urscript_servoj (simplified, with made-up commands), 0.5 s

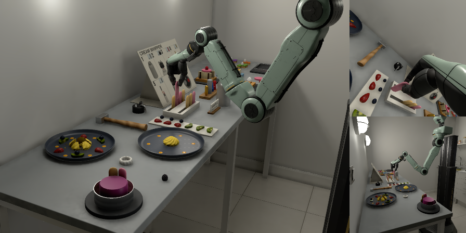R joints 19 20 119 -5 -95 -13, 618 -193 188, 4 -22 -97, 98 -20 9, 0, tips 19 44 149, 22 69 150, 8 54 78, -13 50 70. Torso joints 731. Base. Camera 35 1364 672, 33 -87 -36, -93 -37 3
servoj([0.3242, 0.3410, 2.0775, -0.0858, -1.6628, -0.2276])
rq_move(255)
set_thumb([0.019, 0.044, 0.149])
set_index([0.022, 0.069, 0.150])
set_middle([0.008, 0.054, 0.078])
set_ring([-0.013, 0.050, 0.070])
set_torso([0.731])
set_base([0.000, 0.000, 0.0000])

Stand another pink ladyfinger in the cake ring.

servoj([0.0066, 0.3006, 2.1551, -0.3329, -1.7495, 0.0011])
set_thumb([0.021, 0.052, 0.147])
set_index([0.022, 0.062, 0.148])
set_base([0.000, 0.000, -0.0001])
